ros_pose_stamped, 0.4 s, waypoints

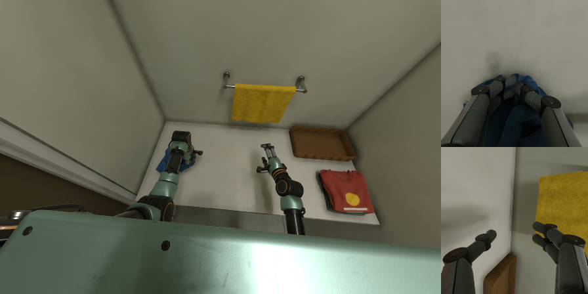R 512 -180 159, 88 21 -42, 41 11 91, 60, tips 0 -39 146, 12 38 147, -12 38 147. L 513 211 20, 7 -1 -100, -99 16 -7, 0, tips 0 6 146, 12 -5 147, -12 -7 146. Base. Head 5 57. Camera 121 6 790, 54 5 -84, 9 -100 0
right_pose: {position: {x: 0.5123, y: -0.1800, z: 0.1594}, orientation: {x: 0.521, y: 0.664, z: 0.419, w: 0.335}}
right_gripper: {position: 0.0600}
right_thumb: {thumb_x: 0.0000, thumb_y: -0.0392, thumb_z: 0.1458}
right_index: {index_x: 0.0115, index_y: 0.0378, index_z: 0.1467}
right_middle: {middle_x: -0.0115, middle_y: 0.0379, middle_z: 0.1466}
left_pose: {position: {x: 0.5130, y: 0.2113, z: 0.0202}, orientation: {x: -0.649, y: 0.760, z: -0.025, w: 0.023}}
left_gripper: {position: 0.0000}
left_thumb: {thumb_x: 0.0000, thumb_y: 0.0063, thumb_z: 0.1457}
left_index: {index_x: 0.0115, index_y: -0.0051, index_z: 0.1474}
left_middle: {middle_x: -0.0115, middle_y: -0.0069, middle_z: 0.1462}
base: {forward: 0.0000, left: 0.0000, turn_left: 0.000}
head: {pan: 0.087, tilt: 0.995}

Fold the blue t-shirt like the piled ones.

right_pose: {position: {x: 0.5123, y: -0.1797, z: 0.1593}, orientation: {x: 0.519, y: 0.665, z: 0.423, w: 0.330}}
right_gripper: {position: 0.0602}
right_thumb: {thumb_x: 0.0000, thumb_y: -0.0395, thumb_z: 0.1458}
right_index: {index_x: 0.0115, index_y: 0.0382, index_z: 0.1468}
right_middle: {middle_x: -0.0115, middle_y: 0.0383, middle_z: 0.1466}
left_pose: {position: {x: 0.5119, y: 0.2120, z: 0.0232}, orientation: {x: -0.652, y: 0.758, z: -0.024, w: 0.022}}
left_thumb: {thumb_x: 0.0000, thumb_y: -0.0244, thumb_z: 0.1255}
left_index: {index_x: 0.0115, index_y: 0.0196, index_z: 0.1328}
left_middle: {middle_x: -0.0115, middle_y: 0.0157, middle_z: 0.1337}
base: {forward: 0.0001, left: 0.0002, turn_left: 0.000}
